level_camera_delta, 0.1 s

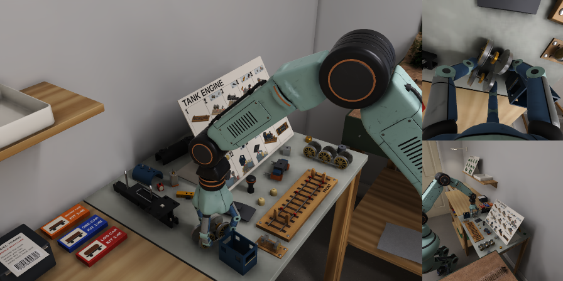R -16 713 735, 0 100 0, 62 0 -79, 51, tips 0 -38 149, 26 16 147, -27 16 147. Base. Camera 744, -2 52 85, 100 3 0

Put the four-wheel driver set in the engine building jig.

R500501500500500500485t500506499i498495499m502495499
